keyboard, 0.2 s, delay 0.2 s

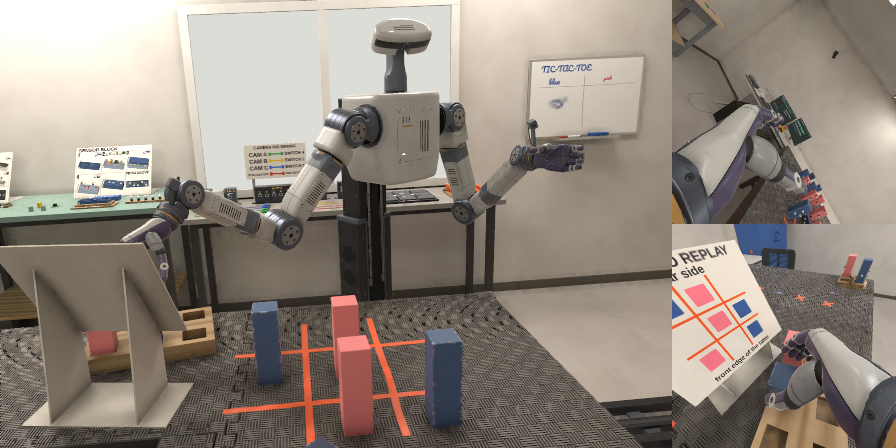R -426 352 995, 17 79 -59, -96 0 -28, 71, tips 15 3 125, 21 89 126, 4 89 125, -12 90 122, -28 91 108. L 577 173 1346, -47 -16 -87, -88 1 47, 96, tips 15 12 123, 21 -106 124, 4 -106 125, -13 -107 122, -28 -104 102. Base. Camera 534, -1 25 97, 100 5 0

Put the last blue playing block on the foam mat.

R> f11 x8 thumb 0 2 0 index 0 -2 0 middle 0 -2 0
